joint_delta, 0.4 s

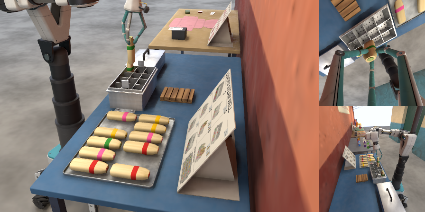R joints 97 7 -90 92 -76 93 41, 361 125 287, -15 -4 -99, -70 -70 14, 25, tips 0 -19 198, 16 9 199, -16 9 199. Torso joints 430. Base. Camera 1107 -1009 689, -41 77 -49, 89 46 -1

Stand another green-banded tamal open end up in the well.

R488376490392490481513485t500512497i484491494m517490494 B500500500
